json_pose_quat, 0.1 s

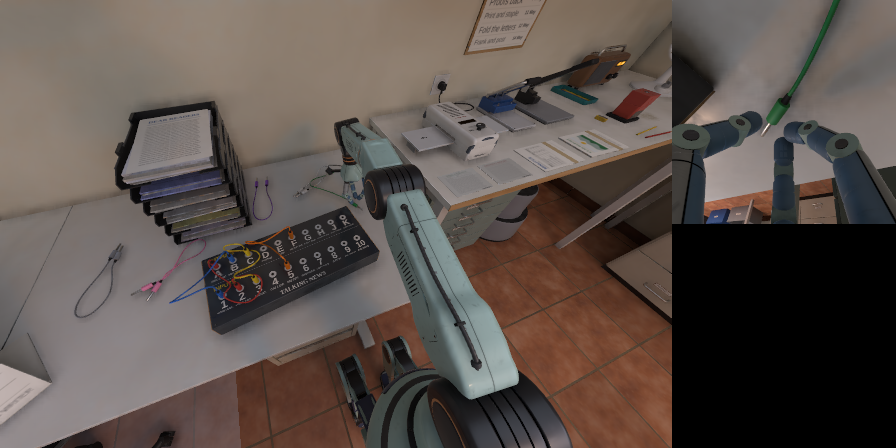R 615 -103 772, -22 -10 -97, 45 -89 -1, 16, tips 0 -30 147, 8 4 147, -8 4 147. Base. Camera 54 185 1393, 58 -21 -79, -34 -94 0
{"arm": {"position": [0.615, -0.103, 0.772], "rotation": [0.023, 0.965, 0.230, -0.120], "gripper": 0.016, "thumb": [0.000, -0.030, 0.147], "index": [0.008, 0.004, 0.147], "middle": [-0.008, 0.004, 0.147]}, "base": [0.000, 0.000, 0.000]}

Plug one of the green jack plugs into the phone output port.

{"arm": {"position": [0.615, -0.104, 0.742], "rotation": [0.026, 0.964, 0.233, -0.123], "gripper": 0.015, "index": [0.007, 0.004, 0.147], "middle": [-0.007, 0.004, 0.147]}}
